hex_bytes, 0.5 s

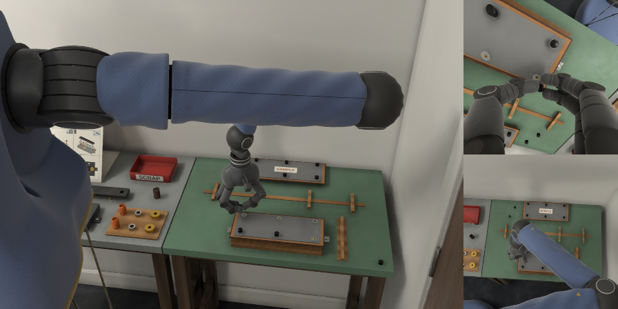R 1 1022 1166, 0 100 1, -98 0 -21, 3, tips 0 -14 159, 15 9 158, -15 14 160. Base. Camera 1909, -2 57 82, 100 3 0

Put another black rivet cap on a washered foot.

85C7A28C8800800800FFF800800800800800800800800800800800800
